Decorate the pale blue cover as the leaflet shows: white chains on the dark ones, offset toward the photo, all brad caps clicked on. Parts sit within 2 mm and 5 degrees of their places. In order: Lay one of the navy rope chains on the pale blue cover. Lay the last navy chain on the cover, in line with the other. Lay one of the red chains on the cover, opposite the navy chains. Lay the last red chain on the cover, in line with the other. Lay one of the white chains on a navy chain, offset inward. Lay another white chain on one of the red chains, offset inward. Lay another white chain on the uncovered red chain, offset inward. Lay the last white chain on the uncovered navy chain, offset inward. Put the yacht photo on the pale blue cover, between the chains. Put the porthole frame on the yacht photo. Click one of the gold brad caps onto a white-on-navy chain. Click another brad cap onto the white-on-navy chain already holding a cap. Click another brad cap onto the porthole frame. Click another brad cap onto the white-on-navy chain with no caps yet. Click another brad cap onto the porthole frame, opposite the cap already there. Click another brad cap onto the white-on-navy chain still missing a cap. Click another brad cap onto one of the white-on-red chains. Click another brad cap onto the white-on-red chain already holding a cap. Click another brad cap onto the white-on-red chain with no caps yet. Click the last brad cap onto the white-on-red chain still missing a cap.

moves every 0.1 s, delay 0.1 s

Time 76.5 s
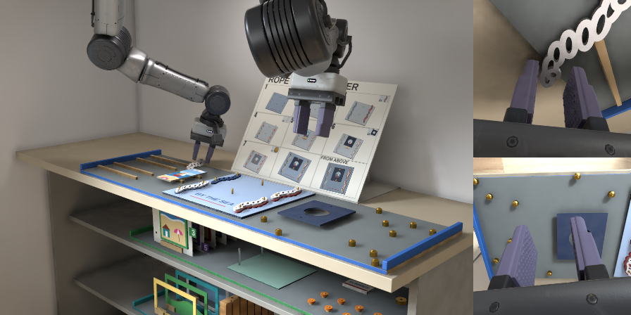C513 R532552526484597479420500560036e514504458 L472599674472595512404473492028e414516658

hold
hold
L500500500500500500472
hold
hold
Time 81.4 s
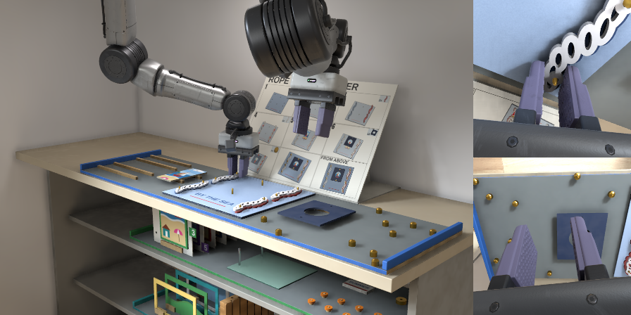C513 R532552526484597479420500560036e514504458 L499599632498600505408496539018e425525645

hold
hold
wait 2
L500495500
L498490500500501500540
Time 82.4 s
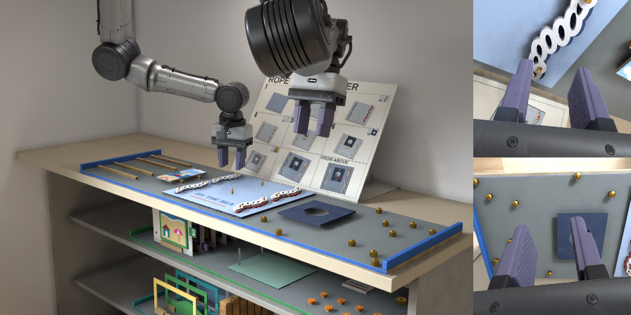C513 R532552526484597479420500560036e514504458 L491592631499600505412497547047e416521650

L443494495498515500500e453478517
L442494494497515500500e453475516
L444494494498515500500
L448494496498514500500
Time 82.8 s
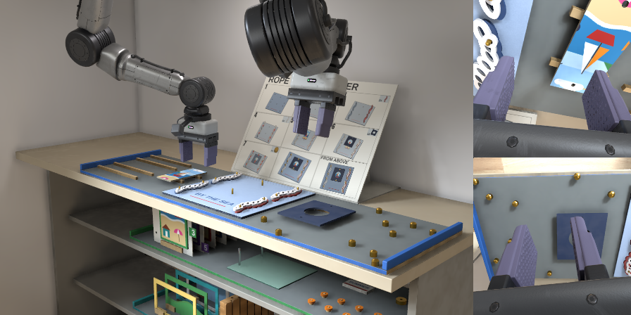C513 R532552526484597479420500560036e514504458 L470590629500600502422498562068e402515655

L463496496498510500500
L479498498499506500500
L492499499
hold
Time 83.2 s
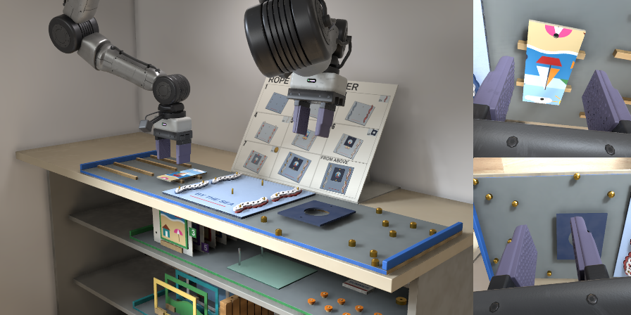C513 R532552526484597479420500560036e514504458 L457588628500600500430500572068e390506659

hold
hold
L504504503
L507508506
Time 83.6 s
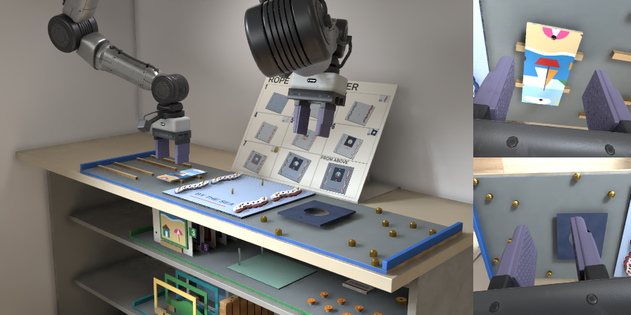C513 R532552526484597479420500560036e514504458 L456588628500600500430500572068e390506659

L512514510
L514519513
L512520510
L506518505
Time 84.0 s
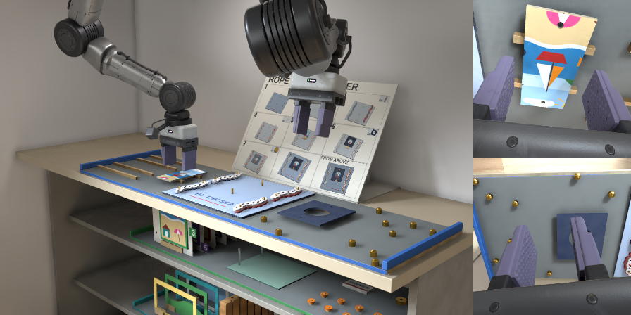C513 R532552526484597479420500560036e514504458 L461595633500600500430499572068e394509658

L501513501
L500508501
hold
hold
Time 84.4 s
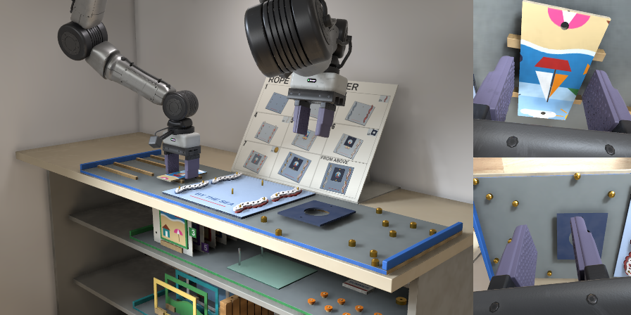C513 R532552526484597479420500560036e514504458 L462599633500600500430499572068e396511657

L500500500
L500501500500500500460
L500501500500500500460
L500500499500500500460
hold
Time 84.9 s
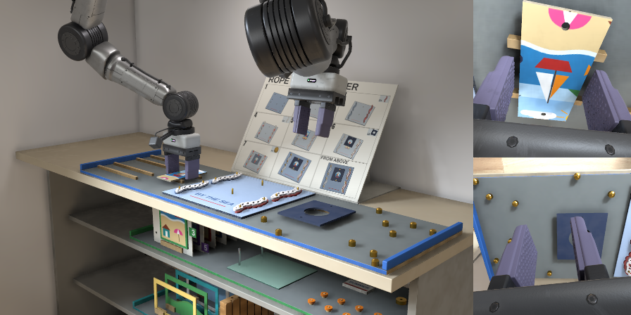C513 R532552526484597479420500560036e514504458 L462600633500600500430500572068e397511657

hold
L500500500500500500460
L500500500500500500490
L500500500500500500490
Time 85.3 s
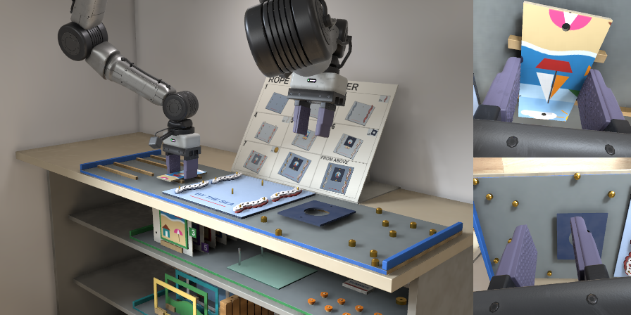C513 R532552526484597479420500560036e514504458 L462600633500600500430499572057e397511657

L500500500500500500490
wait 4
L500495500
L501489499
L507485494
L516485486e509505500
L529490474
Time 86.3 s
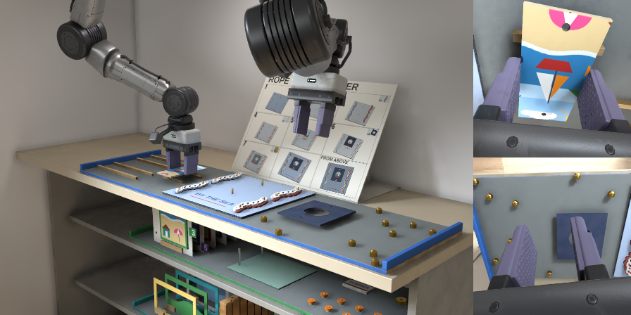C513 R532552526484597479420500560036e514504458 L463596632500600500430499572057e396510657

L538496465
L542500459
L544500458
L544499459e542522472
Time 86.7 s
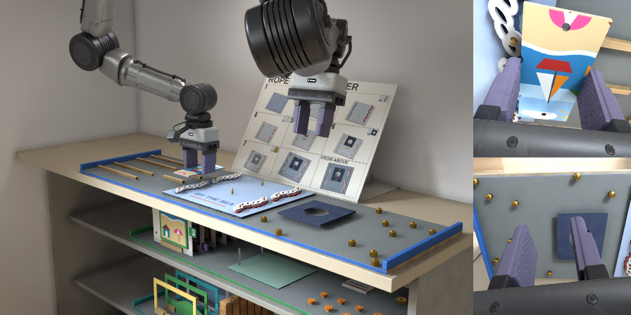C513 R532552526484597479420500560036e514504458 L477593619500600500430500572057e407519650

L544499459e543519472
L542500460e542516471
L539502463
L528504473
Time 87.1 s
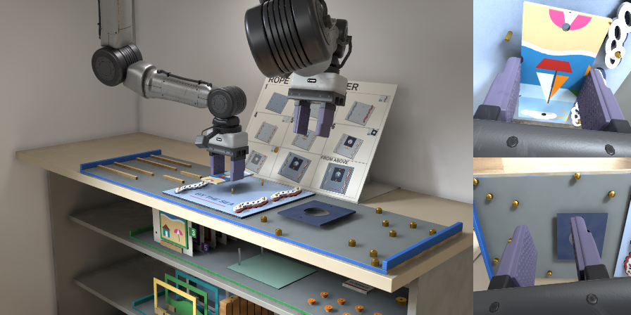C513 R532552526484597479420500560036e514504458 L494593602499600501430499572057e424527638

L516505485
L505504495
hold
L500500500
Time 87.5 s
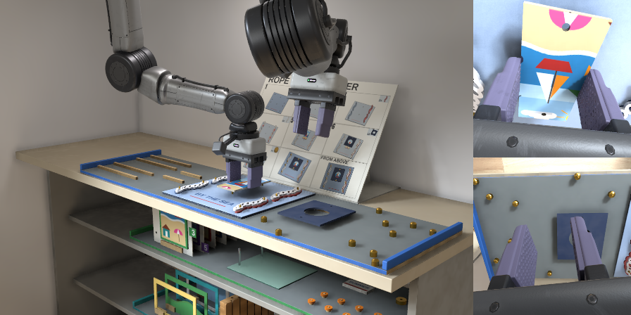C513 R532552526484597479420500560036e514504458 L502595594500600501430499572057e432529631

hold
L500500500
L501500502
L502501506
L503501512
L504501517
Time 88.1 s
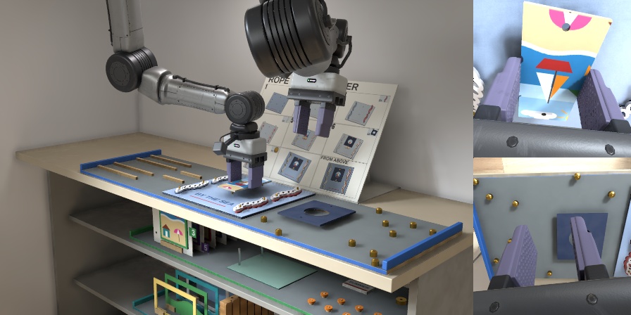C513 R532552526484597479420500560036e514504458 L503595596500600500430499572057e432529632

L505501515
L504500509
L501500503501500499500
hold
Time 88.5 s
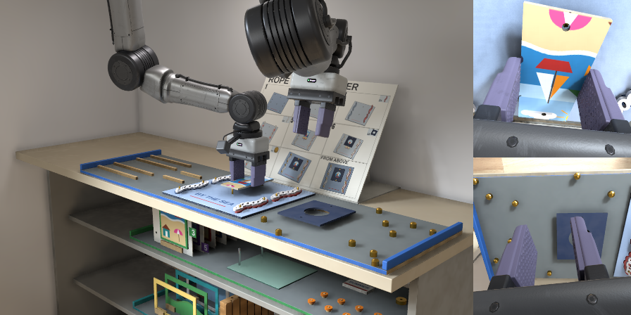C513 R532552526484597479420500560036e514504458 L505596601500600500430500572057e433529634

L499501500500500500500
L500500500
hold
hold
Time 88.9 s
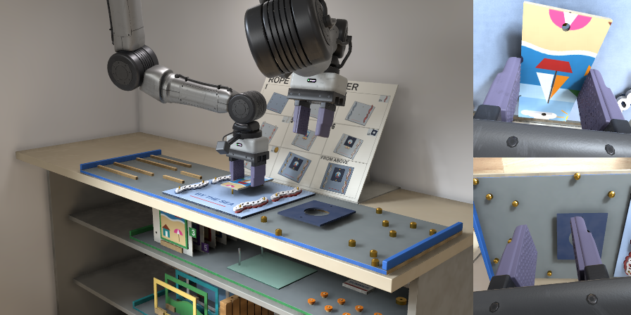C513 R532552526484597479420500560036e514504458 L504596601500600501430500572057e433529634

L500501500
L500502500
L500503500
L500504500
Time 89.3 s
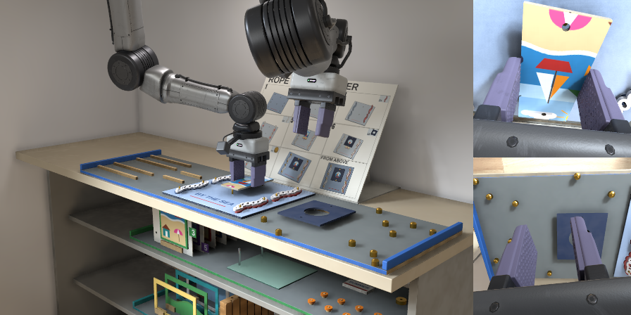C513 R532552526484597479420500560036e514504458 L504596601500600501430500572057e433529634

L500505500
L500505500
L500505500
L500505500
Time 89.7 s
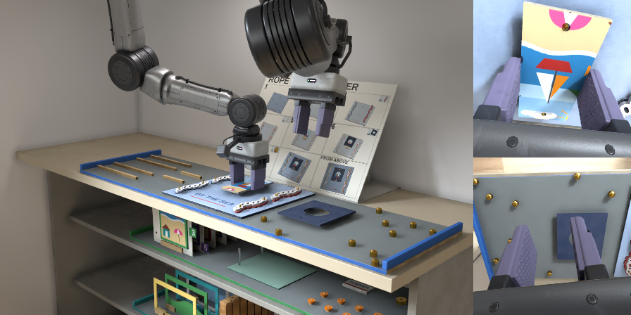C513 R532552526484597479420500560036e514504458 L504598601500600501430499572057e433529634

L500504500
L500503500
L500502500
hold
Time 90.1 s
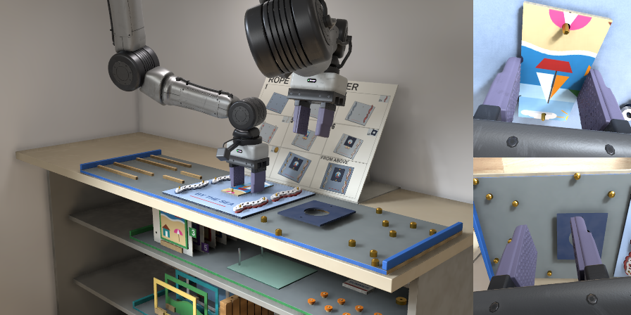C513 R532552526484597479420500560036e514504458 L504600601500600501430499572057e433529633

hold
hold
L500500500500500500510
hold
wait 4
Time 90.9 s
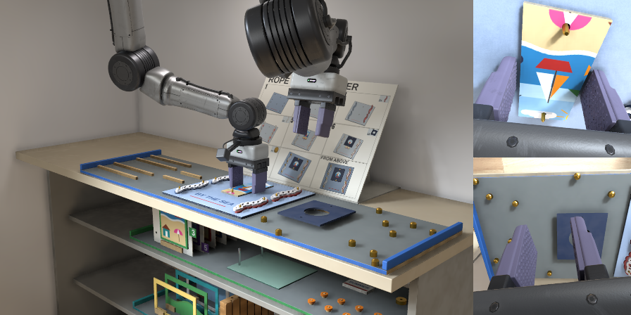C513 R532552526484597479420500560036e514504458 L504600601500600501430499572067e433529633

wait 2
R501505502501500499511 L500494500
R503512505503501498500 L499486501e498498507
R507527512505503497500 L490478506
R510541518507505495500 L480474514
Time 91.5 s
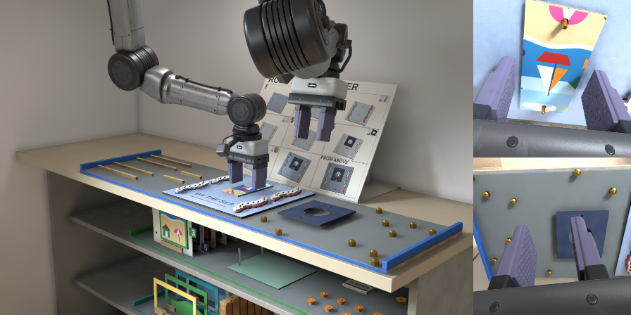C513 R533558528486598483421500562040e513506459 L503595602500600501430500572067e432528636

R511551523509506493500 L464474523
R512553523510507492500 L454474530
R512551523509506493500 L448475534e449477535
R511547521508506493500 L448475535
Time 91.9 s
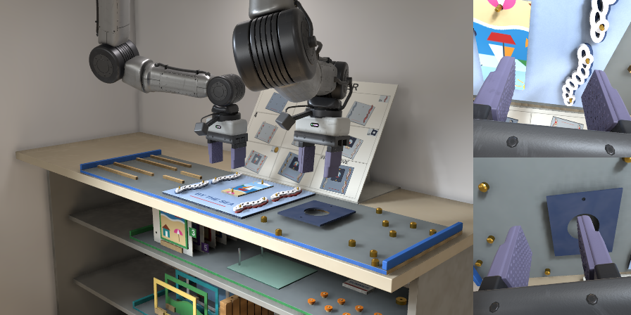C513 R538579537495600495427499569047e509512467 L487584613500600501430500572067e414522647

R509534515506504494500 L448475535
R505520508504503496500 L447474533
R502508503 L447474533
L448474534
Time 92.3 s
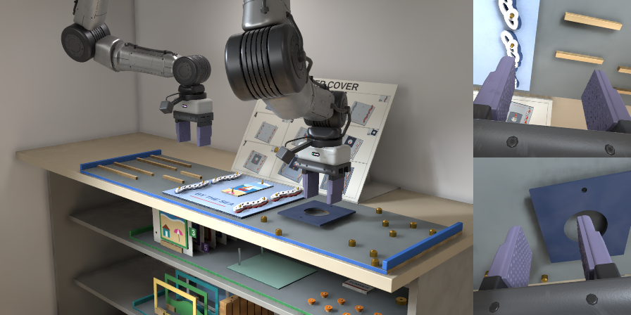C513 R541589541500600501430499572047e508515471 L468575625500600501430500572067e399512657

R500500500 L448475535e457443531
L448475534
L449475534
L452476530499500500500
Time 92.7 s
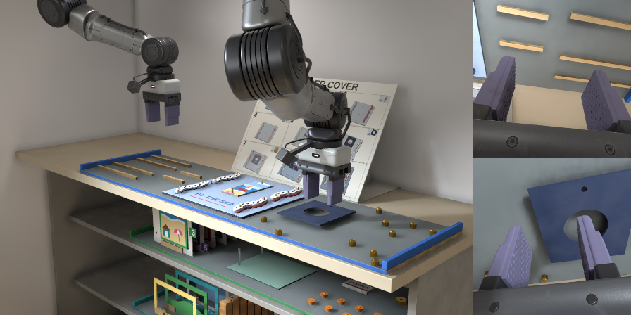C513 R541589542501600502430499572047e507515471 L447564639500600501430500572067e381489670

L465482523
L479489514
L491496505
hold
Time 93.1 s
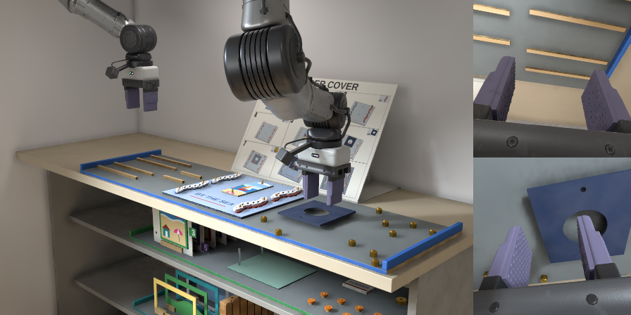C513 R541589542501600502430499572047e507515471 L434557648500600500430500572067e372466676

L500500501
hold
hold
R503503503
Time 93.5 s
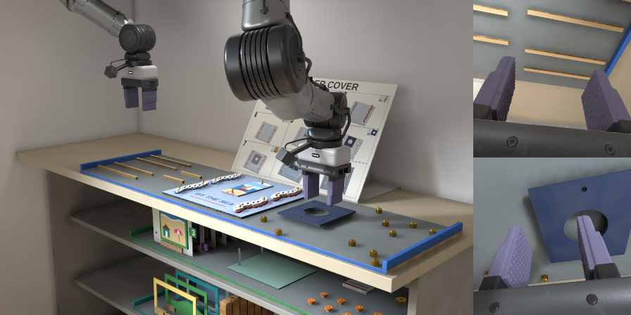C513 R541589542501600502430499572047e507515471 L434557648500600500430500572067e372466676

R506506506
R511513511499500501500 L500500500
R514518513
R511519511
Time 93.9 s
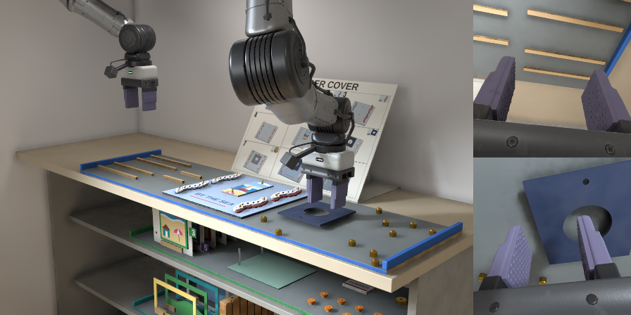C513 R544593544500600501430499572047e509517474 L434557648500600500430500572067e372466676

R506517505
R501513501
R501508500
hold
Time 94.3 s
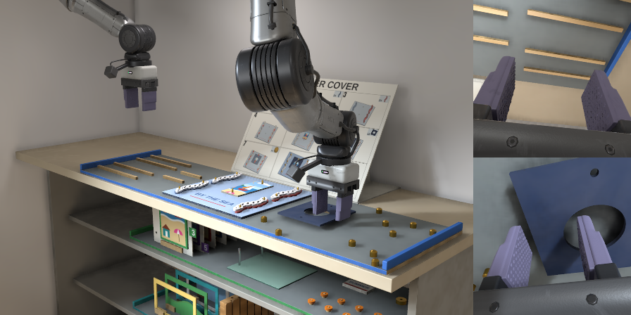C513 R546599547500600500430499572047e512520480 L434557648500600500430500572067e372466676

hold
hold
R499500500499500500460
R499500500499500500460
R500500501500500500460
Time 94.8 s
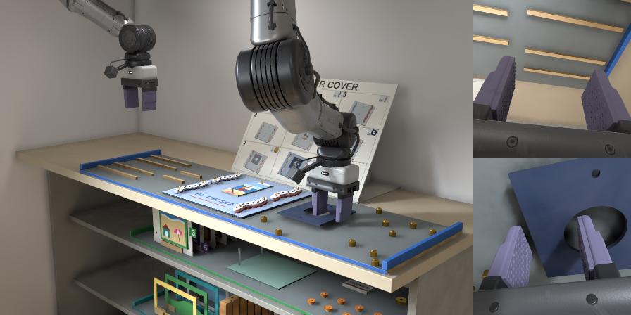C513 R546599546500600500430500572047e512521480 L434557648500600500430500572067e372466676

R501500500500500500460
R500500500500500500463
R500500500
hold
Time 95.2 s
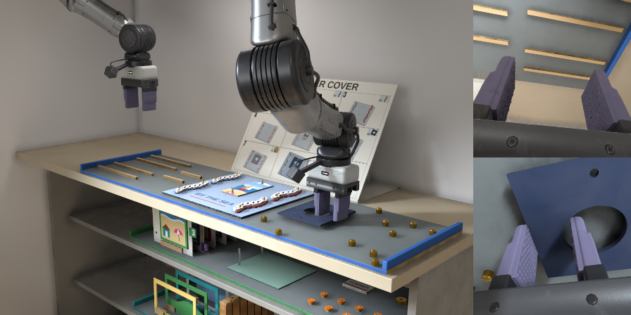C513 R546599547500600500430500572035e512521480 L434557648500600500430500572067e372466676

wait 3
R500495500
R499489501
R493485508
R486485518
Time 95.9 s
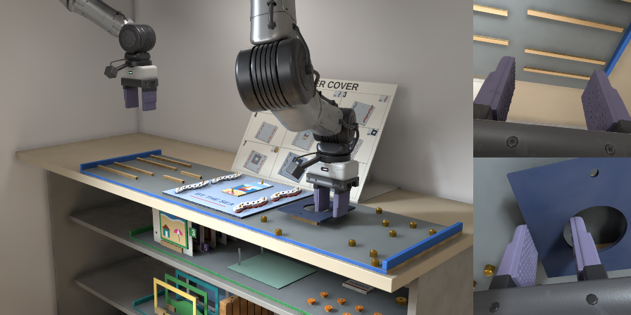C513 R546597547500600500430500572035e512520479 L434557648500600500430500572067e372466676

R475490532
R468496542
R463499548
R463500549
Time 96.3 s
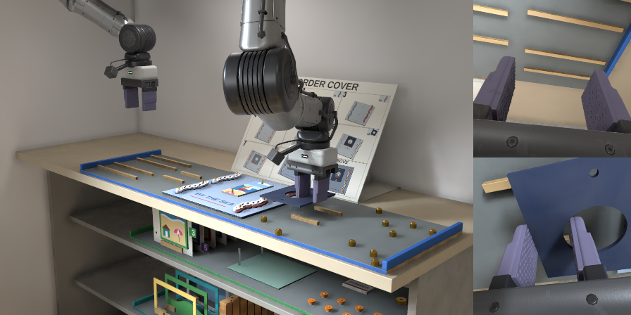C513 R535593561500600500430500572035e506524486 L434557648500600500430500572067e372466676

R463500548501501500500
R463500547
R463500547
R466500544
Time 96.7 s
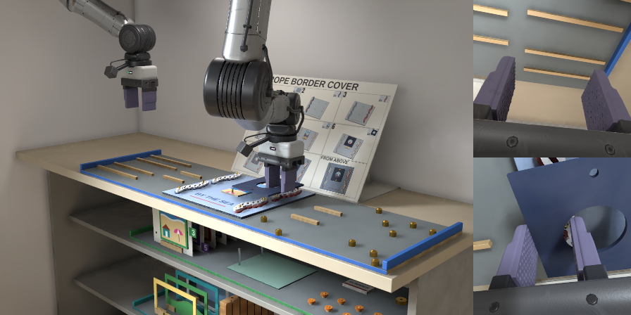C513 R521593580500600501431500572035e498528502 L434557648500600500430500572067e372466676

R475503532
R486505518
R495504506
hold
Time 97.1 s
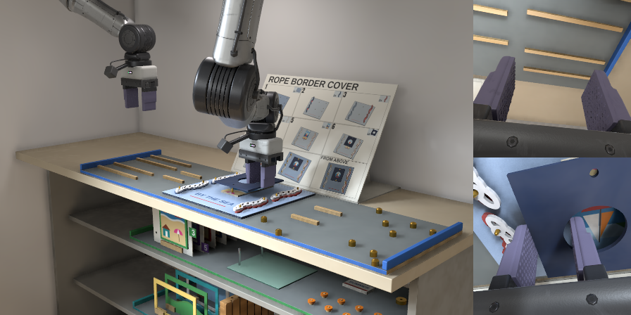C513 R512595592500600500431500572035e493529514 L434557648500600500430500572067e372466676

R500500500
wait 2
R500501501
R499502503
R499502505
R499502505
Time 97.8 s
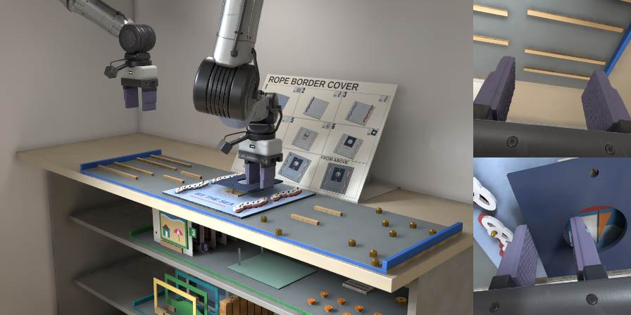C513 R512595593500600501431499572035e493529515 L434557648500600500430500572067e372466676

R499504503
R499505501
R500505500
R501505500
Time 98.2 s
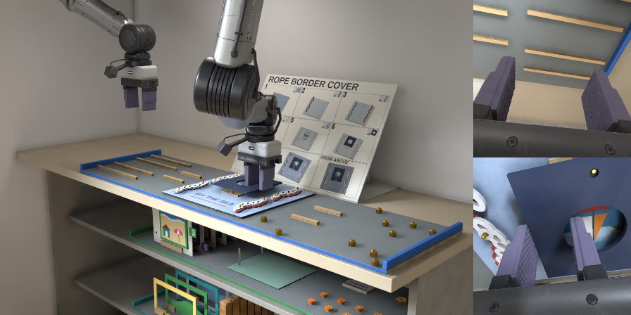C513 R511597594500600501431499572035e493530517 L434557648500600500430500572067e372466676

R500505500
R500504500
R500502500
hold
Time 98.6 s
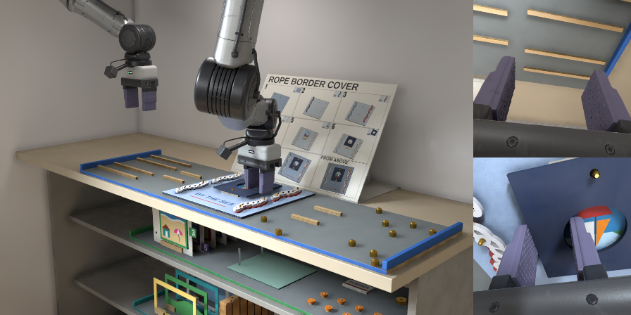C513 R511599594500600501431499572035e493530518 L434557648500600500430500572067e372466676

hold
R500501500500500500511
hold
hold
hold
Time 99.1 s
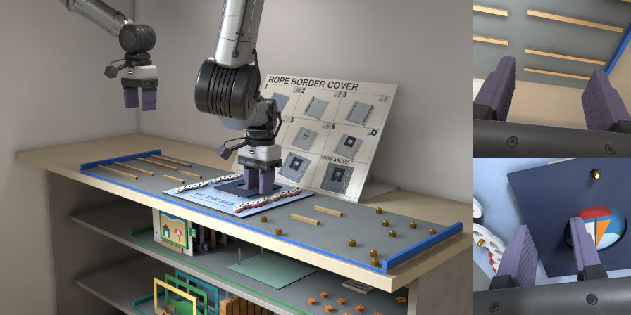C513 R511599594499600500431499572039e493530518 L434557648500600500430500572067e372466676

hold
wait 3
R500494500
R500488497500500500478
R501485486
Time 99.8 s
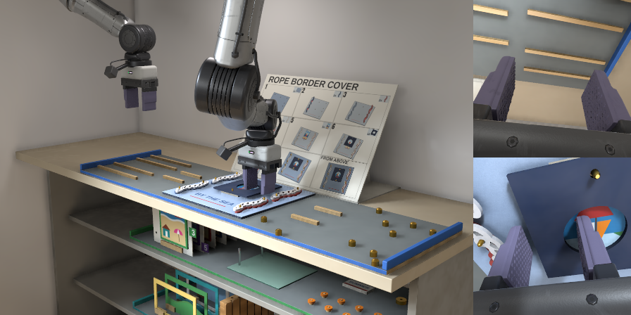C513 R511598594500600501431499572046e493530517 L434557648500600500430500572067e372466676

R501485472
R501489455
R501494444
R502497438
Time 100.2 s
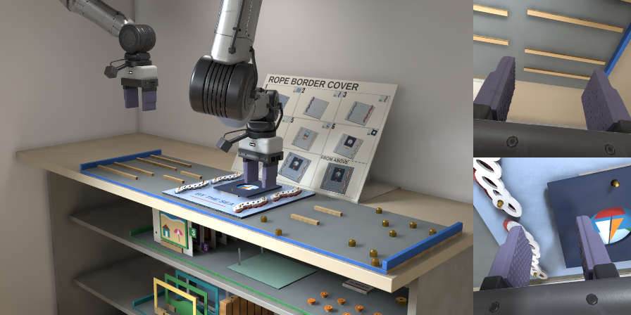C513 R511592584500600501431499572046e491528506 L434557648500600500430500572067e372466676

R502496437
R502496439499499500500e505477445
R501496444e506476450
R502498459
